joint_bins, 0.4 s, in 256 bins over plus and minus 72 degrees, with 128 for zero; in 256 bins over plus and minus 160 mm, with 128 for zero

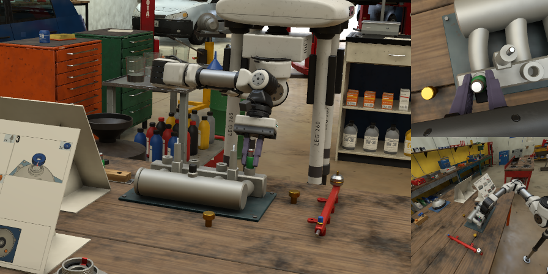R joints 58 98 -80 133 -103 85 76, 680 53 103, 44 0 -90, 0 -100 0, 19. Torso joints 629. Base. Camera 2263 427 575, -92 -29 -24, -31 95 4

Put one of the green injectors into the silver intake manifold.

128 128 128 128 128 128 128 84 128 128 128 128
